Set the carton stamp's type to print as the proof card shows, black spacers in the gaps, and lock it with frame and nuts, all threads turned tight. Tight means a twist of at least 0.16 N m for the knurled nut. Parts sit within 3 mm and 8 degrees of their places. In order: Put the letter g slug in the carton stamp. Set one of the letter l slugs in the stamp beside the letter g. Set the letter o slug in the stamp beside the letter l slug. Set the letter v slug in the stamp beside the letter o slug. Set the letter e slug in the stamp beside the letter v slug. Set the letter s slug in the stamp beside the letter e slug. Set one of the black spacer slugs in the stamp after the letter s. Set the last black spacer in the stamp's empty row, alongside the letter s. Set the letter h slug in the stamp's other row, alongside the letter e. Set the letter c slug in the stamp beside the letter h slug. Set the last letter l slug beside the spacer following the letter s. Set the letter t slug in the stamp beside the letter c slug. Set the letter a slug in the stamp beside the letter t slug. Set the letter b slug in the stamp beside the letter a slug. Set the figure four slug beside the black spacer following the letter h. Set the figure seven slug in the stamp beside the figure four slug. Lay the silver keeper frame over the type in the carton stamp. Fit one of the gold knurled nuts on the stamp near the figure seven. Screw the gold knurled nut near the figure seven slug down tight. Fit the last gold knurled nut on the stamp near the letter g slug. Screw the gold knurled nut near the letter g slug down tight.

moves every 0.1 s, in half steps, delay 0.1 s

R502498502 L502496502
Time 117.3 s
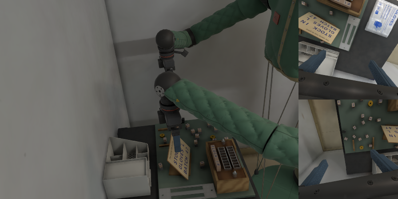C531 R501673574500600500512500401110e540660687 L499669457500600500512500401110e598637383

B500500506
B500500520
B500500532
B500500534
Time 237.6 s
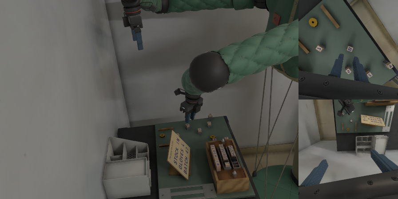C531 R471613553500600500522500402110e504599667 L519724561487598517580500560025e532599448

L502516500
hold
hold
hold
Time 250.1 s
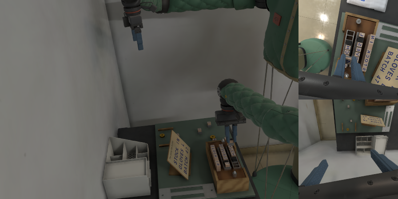C531 R472613552500600500522500402110e504599667 L556704483500598479400500499015e597615379

L505528452
L501528482
L500516500498500500500
hold
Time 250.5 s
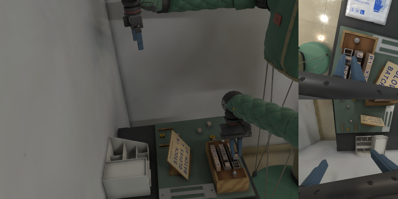C531 R472613552500600500522500402110e504599667 L557710474500598479400500498015e603615376

hold
hold
hold
hold
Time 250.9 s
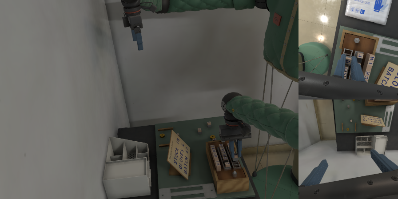C531 R471613552500600500522500402110e504599667 L557710474500598478400500498015e603615376

hold
L500496504
hold
hold
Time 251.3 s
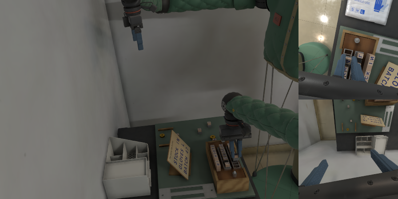C531 R472613552500600500522500402110e504599667 L557710474500598478400500498015e603615377

L502498504
hold
L502502502
L502512504500498498500
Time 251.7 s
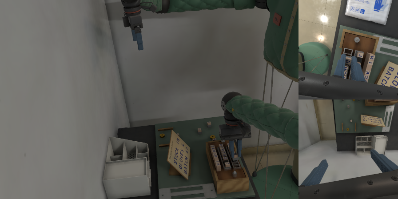C531 R472613552500600500522500402110e504599667 L557710474500598478400500498015e603616377

L504518504
L502518502
L502516502
L502514502
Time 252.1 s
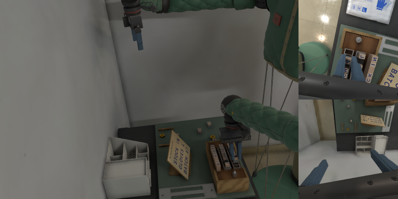C531 R471613552500600500522500402110e504599667 L557714474502598478400501497015e602618377

L502514502
L500512502
L500508502
hold
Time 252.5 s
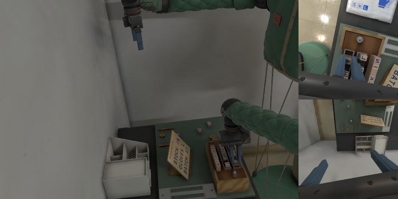C531 R472613552500600500522500402110e504599667 L557718474501598478400501497015e602620378

hold
L500500502500500500510
hold
hold
hold
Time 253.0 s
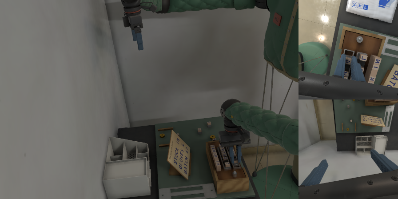C531 R472613552500600500522500402110e504599667 L557718474502598478400501497021e602620378

L502490502
L504476502
L494460512
L477446533500498500500e456482517
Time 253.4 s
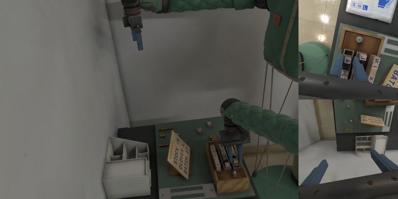C531 R471613552500600500522500402110e504599667 L557716474502598479400501497025e602619378

L460450557500494500500e425488536
L442472580500492500500
L435496590500490500500
L431506594498488500500
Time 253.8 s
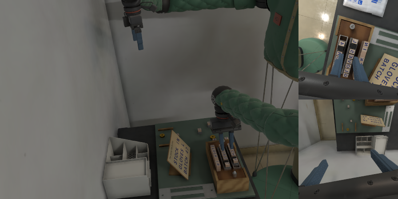C531 R472613552500600500522500402110e504599667 L546707488502598479400501493025e583619389

L433512594500488502500
L437512592500490502500e412528583
L437512592500490502500e416524584
L435512592500490502500e423528590
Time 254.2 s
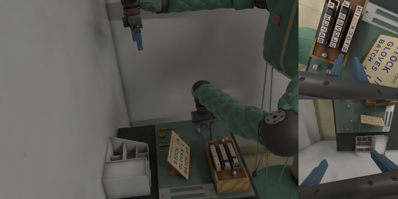C531 R471613552500600500522500402110e504599667 L533710506504598478401501485025e568624402

L433514590500488500500e431530590
L433512592502488500500e437528592
L435516588500490502500e445530592
L437522588500490502500e449530596
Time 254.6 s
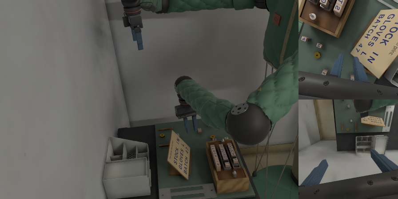C531 R471613553500600500522500402110e504599667 L515714529506598479403501475025e549631427

L442534580500490502500e459534589
L452548565502494502500e470538581
L471550541502496502500e486534554
L488540516
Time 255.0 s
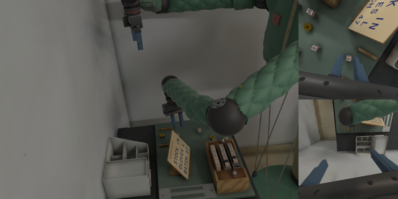C531 R471613553500600500522500402110e504599667 L503723546508598479405501469025e542638444

L500526500
hold
L502498498
hold
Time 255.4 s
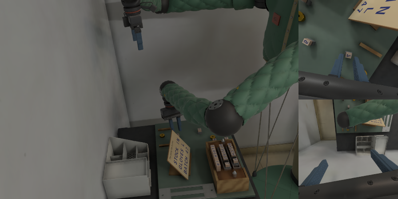C531 R472613553500600500522500402110e504599667 L502728547507598480405500469025e542640445

hold
hold
hold
L502496494
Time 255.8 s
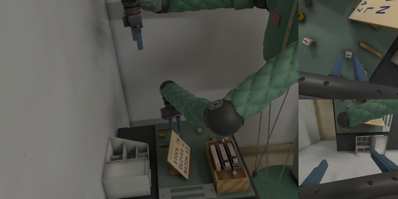C531 R471613553500600500522500402110e504599667 L502728547507598480405500469025e542640445

hold
hold
hold
hold
